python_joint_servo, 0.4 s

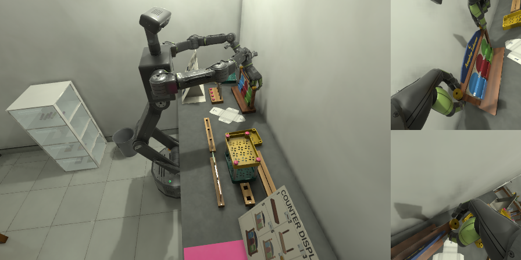R joints 92 -5 -96 49 60 -99 108, 618 -28 207, -1 -1 -100, 56 -83 0, 34, tips 14 22 124, 24 72 126, 7 71 125, -10 40 60, -22 40 54. L joints 76 48 -68 74 90 -63 -21, 608 270 208, 1 -1 -100, -75 66 -1, 33, tips 16 -23 124, 24 -70 125, 6 -72 125, -10 -40 61, -21 -39 56. Torso joints 453. Base. Camera 188 -1118 925, 1 72 -69, 99 -9 -8
right.servo_j([1.604, -0.079, -1.673, 0.861, 1.054, -1.734, 1.883])
right.gripper.move(0.034)
right.move_thumb(0.014, 0.022, 0.124)
right.move_index(0.024, 0.072, 0.126)
right.move_middle(0.007, 0.071, 0.125)
right.move_ring(-0.010, 0.040, 0.060)
right.move_little(-0.022, 0.040, 0.054)
left.servo_j([1.328, 0.846, -1.179, 1.292, 1.579, -1.101, -0.364])
left.gripper.move(0.033)
left.move_thumb(0.016, -0.023, 0.124)
left.move_index(0.024, -0.070, 0.125)
left.move_middle(0.006, -0.072, 0.125)
left.move_ring(-0.010, -0.040, 0.061)
left.move_little(-0.021, -0.039, 0.056)
torso.move(0.453)
base.move(0.000, 0.000, 0.000)

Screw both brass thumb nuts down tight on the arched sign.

right.servo_j([1.637, 0.090, -1.708, 1.150, 1.042, -1.545, 1.679])
right.move_thumb(0.015, 0.022, 0.124)
right.move_index(0.024, 0.071, 0.126)
right.move_ring(-0.009, 0.041, 0.064)
right.move_little(-0.021, 0.039, 0.058)
left.servo_j([1.353, 0.882, -1.253, 1.471, 1.264, -1.069, 0.255])
left.move_ring(-0.010, -0.040, 0.065)
left.move_little(-0.022, -0.040, 0.058)
